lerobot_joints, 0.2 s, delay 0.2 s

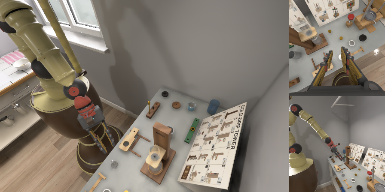R joints 13 -16 50 113 -70 7 -96, 507 -144 233, 46 -22 -86, -48 -88 -2, 30. Torso joints 253. Base. Camera 827 -278 838, -39 56 -74, 87 49 -8
{"j1.pos": 13.4, "j2.pos": -15.9, "j3.pos": 50.4, "j4.pos": 113.0, "j5.pos": -70.0, "j6.pos": 6.8, "j7.pos": -96.3, "grip.pos": 23, "t1.pos": 252.5, "forward.pos": 0.0, "left.pos": 0.0, "turn_left.pos": 0.0}

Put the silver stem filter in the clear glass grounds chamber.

{"j1.pos": 12.9, "j2.pos": -4.2, "j3.pos": 34.1, "j4.pos": 120.8, "j5.pos": -56.0, "j6.pos": 11.8, "j7.pos": -97.8, "grip.pos": 23, "t1.pos": 252.5, "forward.pos": -0.1, "left.pos": 0.0, "turn_left.pos": 0.0}
